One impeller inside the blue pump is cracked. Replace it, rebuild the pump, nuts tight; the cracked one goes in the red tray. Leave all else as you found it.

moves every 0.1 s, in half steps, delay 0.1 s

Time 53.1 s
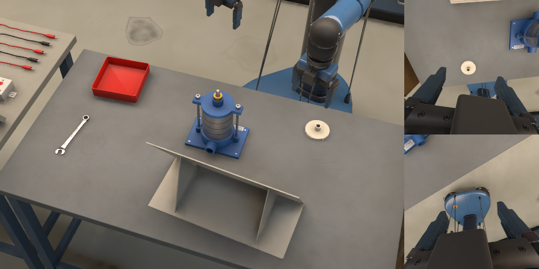C553 R510799593500600500421500561094e539765663 L570792505500600500421500561094e608753572

hold
B501499501
B505496505
B510492510
B515489514
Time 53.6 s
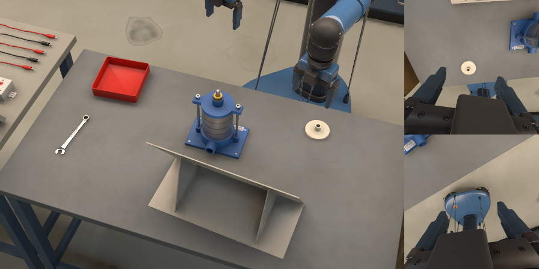C553 R510799592500600500420500560094e538765663 L571791504500600500420500560094e608753572

L494502498 B520486518
B524483523
B528480527
B530478529
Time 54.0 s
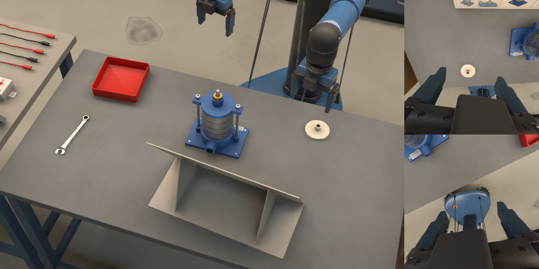C553 R502799581500600500416500554094e525765653 L569792498500600500416500554094e601753569

B532477530
B533476532
B534475533
B534476532
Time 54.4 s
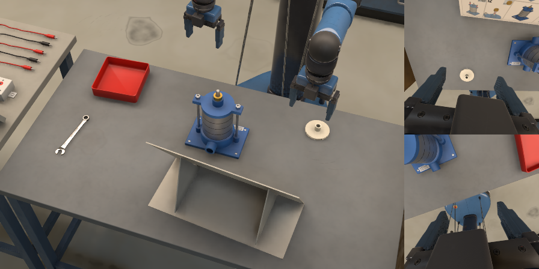C553 R494799568500600500412500547094e513765644 L568792491500600500411500546094e595753565

B534477531
B532478530
B529479528
B525481524
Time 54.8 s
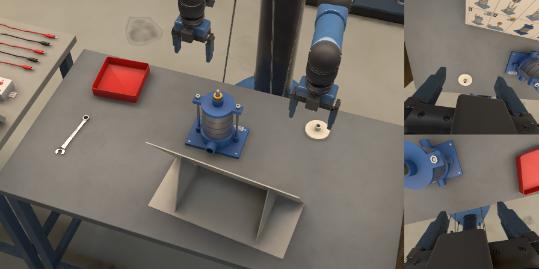C553 R486799551500600500407500537094e495765626 L568792482500600500407500537094e586753558

B521484521
B517488517
B512491512
B507494507
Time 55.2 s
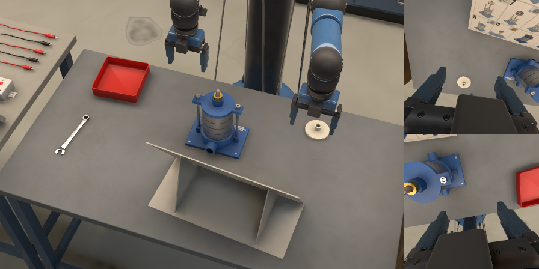C553 R483799542500600500405500532094e488765618 L568792478500600500405500532094e582753554

hold
hold
R500500504500500500460 L500498504500500500460
R490510508500500500460 L488498512500502500460
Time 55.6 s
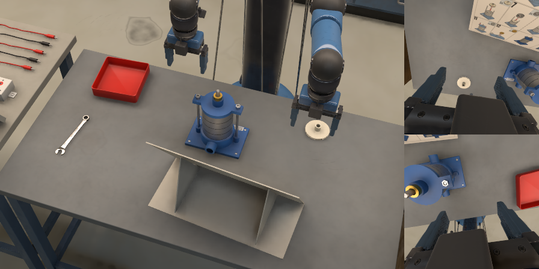C553 R483799541500600500405500532094e487765617 L568792478500600500405500531094e582753554

R476526512500500500460 L470500520498504500460
R458546520500500500464 L444500534496506502500
R446560526 L424500549494508502460
R454550524 L416500557492512502464
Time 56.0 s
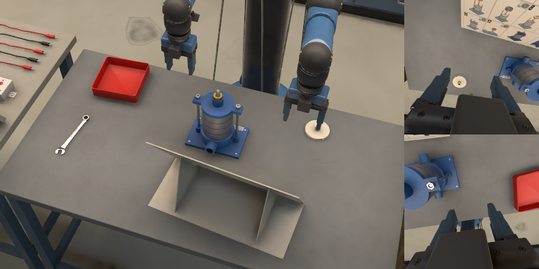C553 R475809546500600500405500532052e486766623 L557792485499600497407500536064e579756561

R470532518 L414502559492514504500
R488514510 L414504557492516504500
L416504557492518506500
L414504557492518506500
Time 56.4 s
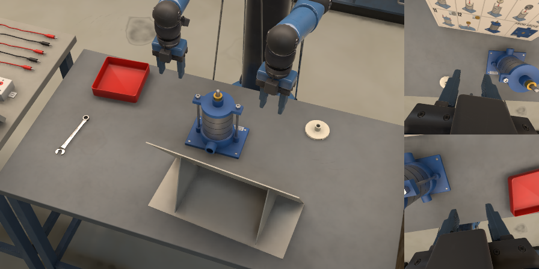C553 R471813548500600500405500532052e486767626 L538792498496599491412501547042e575760571

L414506555492516506500
L412508557494516506500
L412510559494516506500
L416514557494512506500
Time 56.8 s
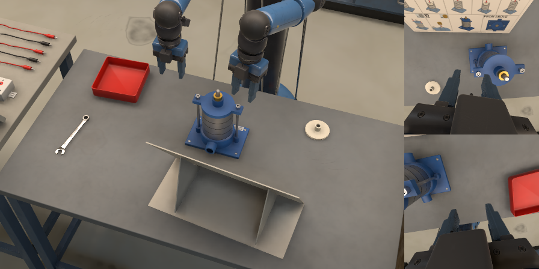C553 R471813548500600500405500532052e486767625 L518794511490599486418500558042e571762578

R500500500 L424516551494510504500
R500500500 L446518536496508504500
L468520522
L486514510500502502500
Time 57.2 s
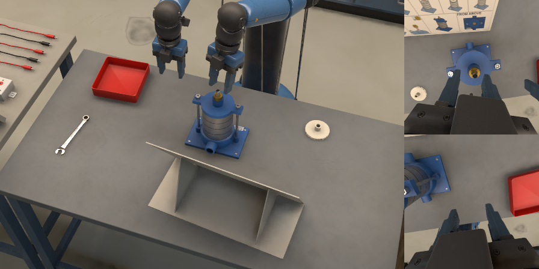C553 R470813548500600500405500532052e486767625 L506798519487598483422500562042e569762582

hold
hold
hold
L500510500
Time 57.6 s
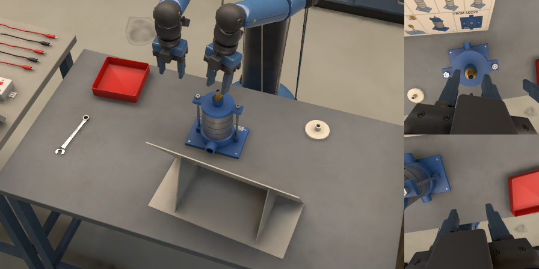C553 R471813548500600500405500532052e486767626 L505799519487598483422500562042e569763582

L500522498
L500534498502500500500
L500538498
L500532498
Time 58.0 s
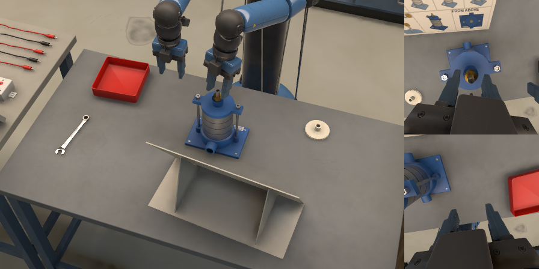C553 R471813548500600500405500532052e486767626 L505806519487598484422499562042e570763583

L500520498
L500508500
hold
hold
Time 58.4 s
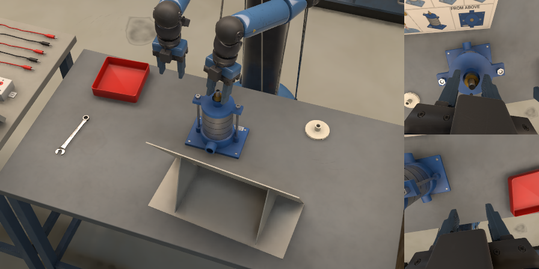C553 R471813548500600500405500532052e486767626 L505809519487598484422499562042e570763583

L500500500500500500460
L500500500500500500460
L500498500500500500460
L500498500500500500462
hold
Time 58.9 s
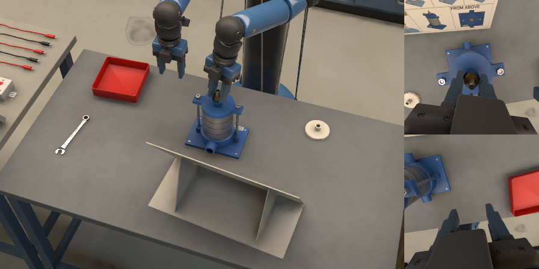C553 R471813548500600500405500532052e486767626 L505809519487598484422499562024e570763583

hold
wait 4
L500484500
R502500500500502500470 L500466500
R506498494500510500500 L504450500
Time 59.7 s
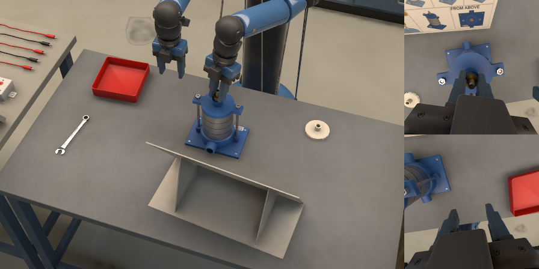C553 R470813548500600500405500532052e486767626 L505807519487598484422499562023e570763583

R512496486500524500500 L512446498
R520494478500544500500 L536468494500502498500
R526494474500558500500 L562498490500504500500
R526494474500566500500 L580524487500506500500
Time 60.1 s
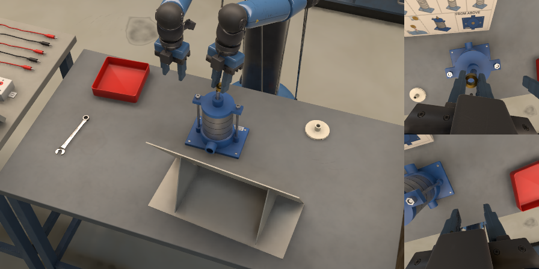C553 R473813545500600500413500550038e486766623 L509798518487598484422500563023e570763582

R524494476500570500500 L588542485500506500500
R522494476498572500500 L588550485500506500500
R520496478498572500500 L584554487500508500500
R520496480500572500500 L582558487500510498500
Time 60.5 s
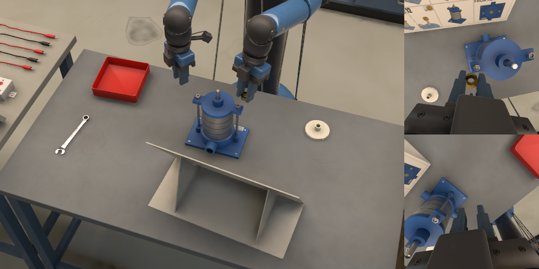C553 R478811539500600500450500587022e486765618 L527806515486598485425499567023e580766588

R518494480500572500500 L582560487498510498500
R520496478500572500500 L580562487498508500500
R520496478500570500500 L580564487500508500500
R522494478500570500500 L578566487500510498500
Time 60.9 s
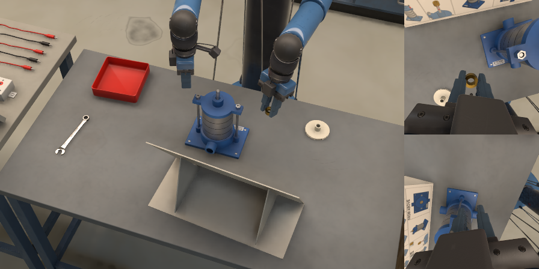C553 R483811535499600500503500600022e487764613 L545820512485598486431499572023e587767593

R524494476500572500500 L576568487500510498500
R524494474498570500500 L574568487498508500500
R524494474498564500500 L572570487498506500500
R520494478500548500500 L566574489500506498500
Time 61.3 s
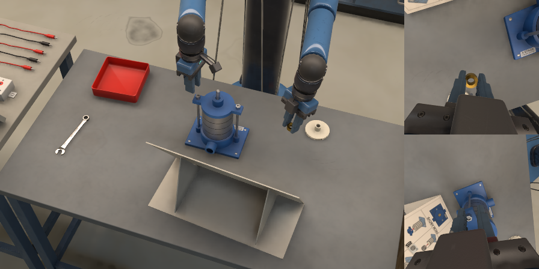C553 R488810529499600500555500584022e488763608 L563835509483598487436499577023e589767594

R514496484500532500500 L558576492500506498500
R508498490500516500500 L540566494
L520552496498502500500
L508536500
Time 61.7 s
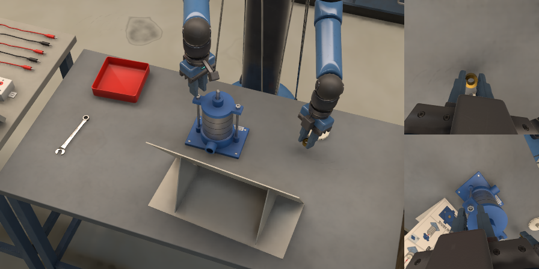C553 R491809525499600501575500566022e489761604 L576853507483598488439499579023e590766588

L502520500500500498519
L500508500
hold
hold
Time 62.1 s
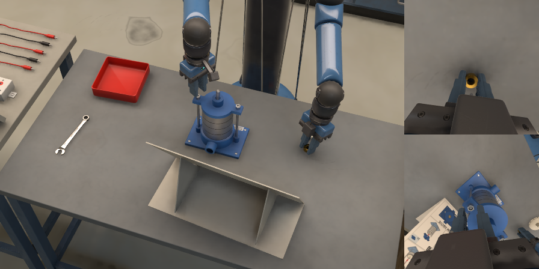C553 R491809525499600500575500566022e489761604 L576857507484598488439500580033e590766587

hold
hold
hold
hold
R500516500500504498500 L500490502
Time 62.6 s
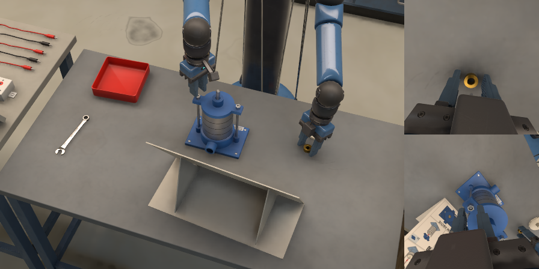C553 R491809525499600500575500566022e489761604 L576857507484598488439500580042e590766587

R500530498498510498500 L500476502
R498530500498510500500 L500458500
R498524500500508500500 L500446500
R500514500 L500454500
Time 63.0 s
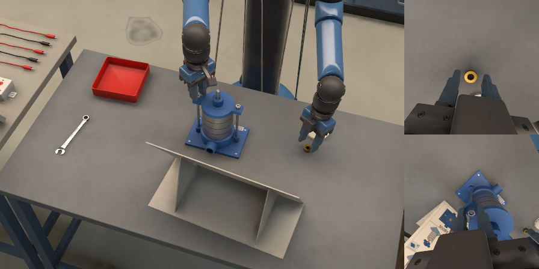C553 R491815525500600500579500561022e489762605 L576848507484598488439500580042e590767590

L498472500
L498486500
hold
hold
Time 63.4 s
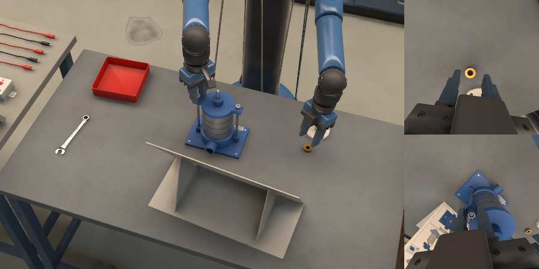C553 R491815525500600500579500561022e489762605 L576845507484598488439500580042e590767592

R500500502500500500478
hold
hold
hold
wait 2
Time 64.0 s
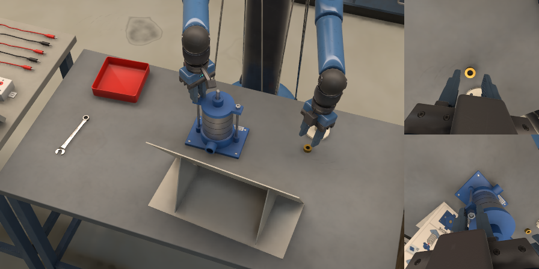C553 R491816525500600500579500561013e489762605 L576845507484598488439500580042e590767591

hold
hold
R500498500500454500500
R500498500500408500500
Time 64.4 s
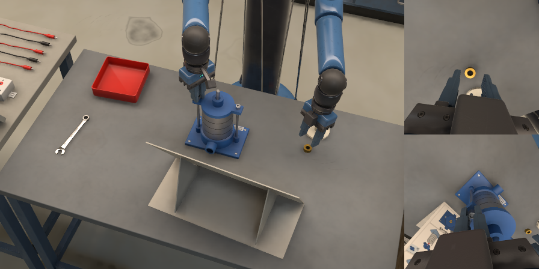C553 R491816525500600500570500572012e489762605 L576845507484598488439500580042e590767591

R502498500500392500500
R502498500500392500500
R502498500500392500500
R502498502500390500500
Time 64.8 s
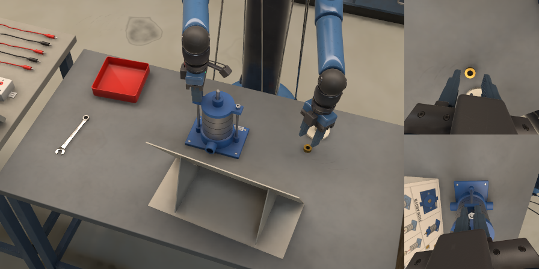C553 R491815525500600500494500600012e489762605 L576845507484598488439500580042e590767591

R502498502500390500500
R502498502500390500500
R502498502502392500500
R502498502502392500500
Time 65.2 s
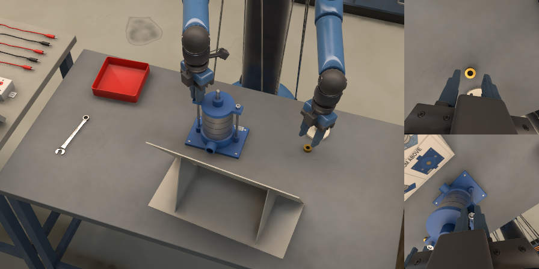C553 R491815525500600500429500570012e489762605 L576845507484598488439500580042e590767591

R502498502500392500500
R500498502500390500500
R500498502502390500500
R500498502502392500500
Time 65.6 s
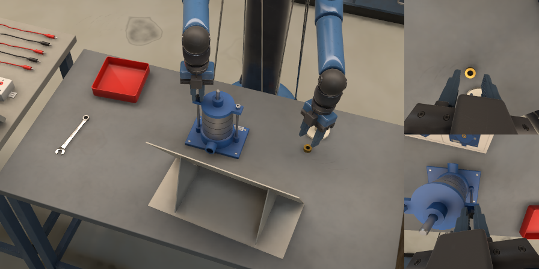C553 R491815525500600500401500483012e489762604 L576845507484598488439500580042e590767591

R500498502500392500500
R500498502500390500500
R500498502500390500500
R500498502500392500500
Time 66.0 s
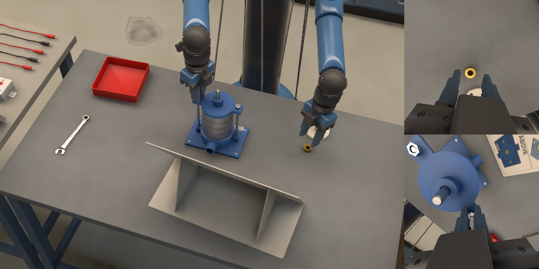C553 R491815525500600500447500415012e489762605 L576845507484598488439500580042e590767591

R498498502500392500500
R498498502500392500500
R498498502500390500500
R498498502500390500500 L500498500
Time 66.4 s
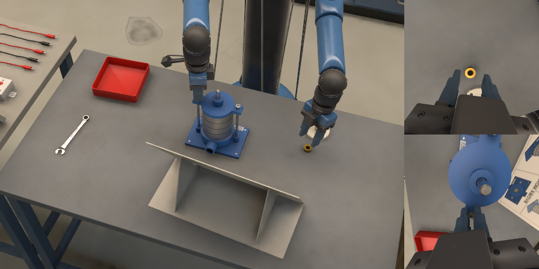C553 R491815525500600500527500404012e489762605 L576845507484598488439500580042e590767591

R498498500500392500500
R498498500500392500500
R500498500500392500500
R500498500500398500510
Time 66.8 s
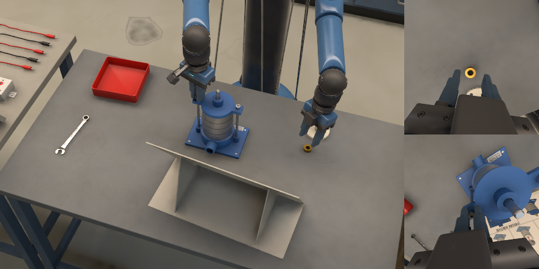C553 R491815525500600500589500455012e489762605 L576844507484598488439500580042e590767591

R500498500500436500509
hold
hold
R500500500500508500500
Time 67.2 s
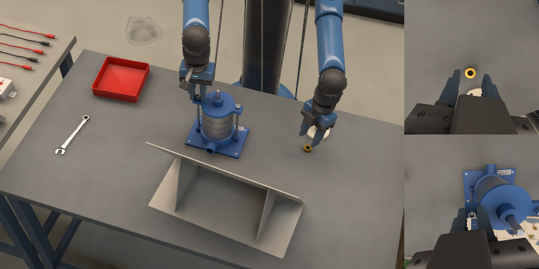C553 R491815525500600500598500482021e489762605 L576844507484598488439500580042e590767591

R500500500500548500500
R500500500500592500500
R500500500500610500500
R500500502500614500500
